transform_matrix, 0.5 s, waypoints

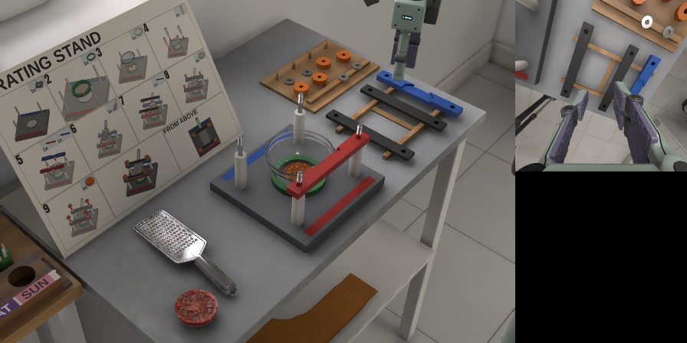R 587 -10 141, -1 0 -100, 65 -76 -1, 38. Base. Camera -204 772 882, 63 -38 -68, -51 -86 0
matrix: 0.764 0.645 -0.005 0.587 0.645 -0.764 0.004 -0.010 -0.001 -0.006 -1.000 0.141; gripper: 0.038
base: 0.000 0.000 0.000

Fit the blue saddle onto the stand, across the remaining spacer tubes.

matrix: 0.955 0.297 -0.002 0.629 0.297 -0.955 0.004 -0.096 -0.001 -0.005 -1.000 0.064
